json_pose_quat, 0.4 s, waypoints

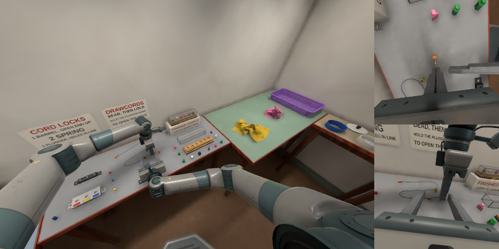R 615 127 63, 90 24 -35, 25 -97 0, 75. L 666 112 26, 0 0 -100, -97 -25 0, 2. Base. Camera 138 -16 731, 72 -15 -67, -21 -98 0
{"right": {"position": [0.615, 0.127, 0.063], "rotation": [0.073, -0.816, -0.105, -0.564], "gripper": 0.075}, "left": {"position": [0.666, 0.112, 0.026], "rotation": [0.002, 0.792, -0.611, -0.001], "gripper": 0.002}, "base": [0.000, 0.000, 0.000]}

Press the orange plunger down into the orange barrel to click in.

{"right": {"position": [0.627, 0.088, 0.063], "rotation": [0.075, -0.803, -0.103, -0.582]}, "left": {"position": [0.667, 0.111, 0.026], "rotation": [0.000, 0.792, -0.611, 0.002], "gripper": 0.000}, "base": [0.000, 0.001, 0.000]}
